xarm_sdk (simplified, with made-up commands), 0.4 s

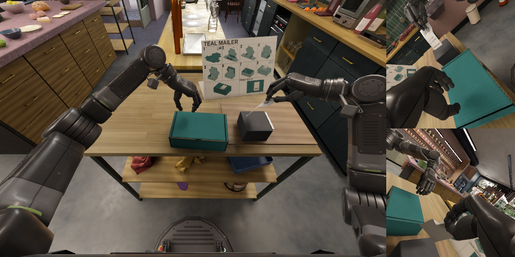R 496 -278 1070, 31 48 -82, 45 68 57, 0, tips 15 43 123, 23 52 124, 6 53 124, -11 43 56, -22 42 51. L 527 23 995, 0 0 -100, 5 100 0, 36, tips 15 -21 124, 21 -72 126, 4 -73 125, -12 -73 122, -27 -75 110. Base. Head 0 49. Camera 83 -2 1400, 64 0 -77, 0 -100 0
right.set_servo_cartesian([496.4, -277.7, 1070.4, 144.9, -0.3, 146.7])
right.set_gripper_position(0)
right.move_thumb(14.8, 43.3, 122.7)
right.move_index(22.7, 52.2, 124.5)
right.move_middle(6.3, 53.4, 123.8)
right.move_ring(-10.5, 43.4, 55.9)
right.move_little(-22.0, 41.7, 51.0)
left.set_servo_cartesian([527.3, 23.2, 994.6, -179.9, 0.0, 177.3])
left.set_gripper_position(320)
left.move_thumb(15.2, -21.4, 124.5)
left.move_index(20.9, -72.2, 125.6)
left.move_middle(4.1, -72.8, 124.9)
left.move_ring(-12.5, -73.3, 121.9)
left.move_little(-27.2, -75.3, 109.6)
base.move(0.0, 0.0, 0.0)
head.move(0.0, 48.7)

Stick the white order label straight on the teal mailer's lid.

right.set_servo_cartesian([489.4, -224.2, 1076.6, 150.5, 0.8, 129.2])
right.move_thumb(15.9, 50.5, 119.9)
right.move_index(21.6, 46.8, 122.4)
right.move_middle(6.1, 50.9, 122.5)
right.move_ring(-10.8, 43.6, 55.4)
right.move_little(-21.6, 41.7, 51.1)
left.set_servo_cartesian([530.0, 16.6, 994.8, -179.9, -0.1, 177.9])
left.set_gripper_position(321)
left.move_thumb(14.9, -21.3, 124.4)
left.move_index(20.9, -72.4, 125.6)
left.move_middle(4.1, -72.9, 124.9)
left.move_ring(-12.5, -73.2, 121.9)
left.move_little(-27.1, -75.2, 109.6)
base.move(0.0, 0.2, 0.0)
head.move(0.1, 48.6)
